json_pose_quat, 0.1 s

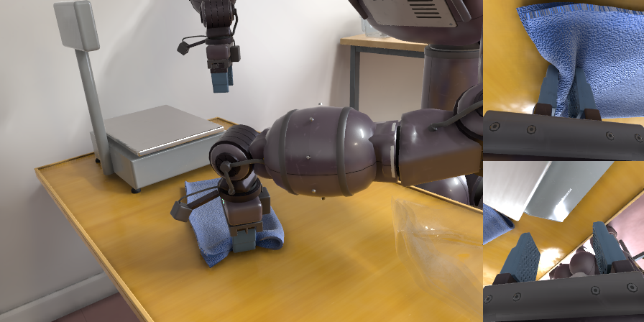R 521 -333 769, 1 -1 -100, -65 -76 0, 66. L 746 66 597, -5 -14 -99, -38 -92 14, 16. Camera 1069 613 1009, -48 -79 -39, -83 55 -8
{"right": {"position": [0.521, -0.333, 0.769], "rotation": [0.001, 0.938, -0.347, 0.005], "gripper": 0.066}, "left": {"position": [0.746, 0.066, 0.597], "rotation": [0.072, 0.979, -0.193, -0.010], "gripper": 0.016}}

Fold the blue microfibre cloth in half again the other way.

{"left": {"position": [0.745, 0.065, 0.594], "rotation": [0.069, 0.979, -0.192, -0.013], "gripper": 0.008}}
